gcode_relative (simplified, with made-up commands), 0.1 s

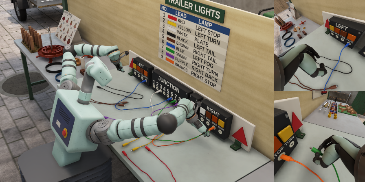R 644 -382 885, 54 9 -84, -12 -98 -18, 3, tips 15 28 91, 16 47 93, 5 38 52. L 540 312 992, 33 -30 -90, -16 -95 26, 12, tips 15 -22 90, 14 -57 91, 5 -37 62. Base. Camera -393 -1303 1918, 47 73 -50, 84 -54 0

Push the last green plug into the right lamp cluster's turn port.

T1 G91 G1 X11.3 Y-2.9 Z-8.1 A0.8 B-0.4 C1.4 S0.0
T2 G91 G1 X0.0 Y0.0 Z0.0 A0.0 B0.0 C0.0 S11.7
